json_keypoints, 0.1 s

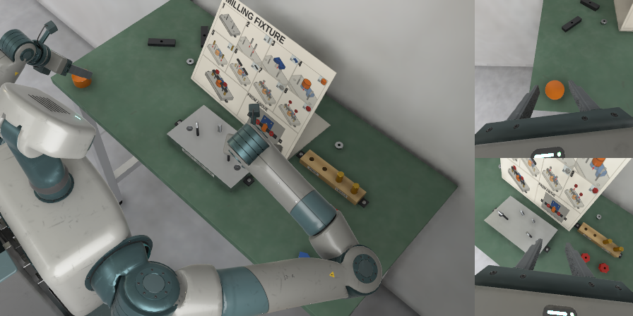R 522 -20 993, 39 28 -88, 59 -81 0, 61. L 331 602 911, 54 16 -83, 30 -95 1, 77. Camera 3 -549 2124, 35 41 -84, 78 -63 2
{"right": {"points": [474.5, -53.5, 1098.3, 497.8, 12.9, 993.1, 545.3, -52.1, 993.4]}, "left": {"points": [266.4, 582.3, 1010.6, 345.7, 555.8, 911.8, 316.4, 648.4, 911.2]}}

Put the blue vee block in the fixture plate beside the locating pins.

{"right": {"points": [474.9, -117.3, 1103.8, 485.6, -57.9, 991.9, 535.0, -125.7, 992.1]}, "left": {"points": [266.5, 582.5, 1010.4, 345.7, 556.0, 911.5, 316.4, 648.6, 910.9]}}
